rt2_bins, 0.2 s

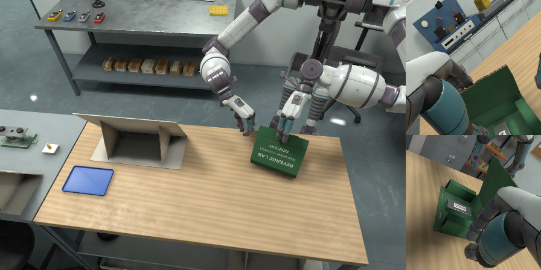R 596 -168 98, 12 16 -98, 30 93 19, 7, tips 22 45 153, 29 72 155, 6 72 154. L 610 0 182, 22 0 -97, -97 -2 -22, 68, tips 21 -14 153, 30 -102 155, 6 -103 155. Base. Camera 1416 73 1042, -57 -32 -76, -46 89 -3

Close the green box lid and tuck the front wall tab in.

0 155 128 125 124 146 148 241 128 128 128 128 128 128 128 128 128 117 128 117 129 134 128 109 128 128 128 128 128 128 128 128 128 128 128 128
